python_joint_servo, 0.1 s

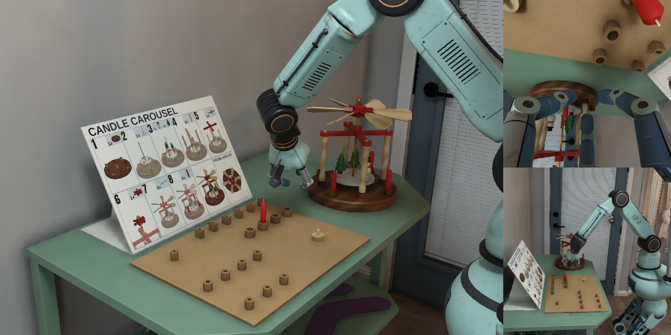R joints -8 30 107 -55 47 68, 497 -70 936, 15 -57 -81, 93 -19 30, 32, tips 0 -24 146, 20 12 146, -21 12 146. Torso joints 277. Base. Camera -200 1002 1436, 58 -74 -35, -79 -62 2
arm.servo_j([-0.148, 0.517, 1.865, -0.958, 0.817, 1.181])
arm.gripper.move(0.032)
arm.move_thumb(0.000, -0.024, 0.146)
arm.move_index(0.020, 0.012, 0.146)
arm.move_middle(-0.021, 0.012, 0.146)
torso.move(0.277)
base.move(0.000, 0.000, 0.000)

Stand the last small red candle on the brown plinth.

arm.servo_j([-0.228, 0.593, 1.652, -0.694, 0.981, 1.158])
arm.move_middle(-0.020, 0.012, 0.146)
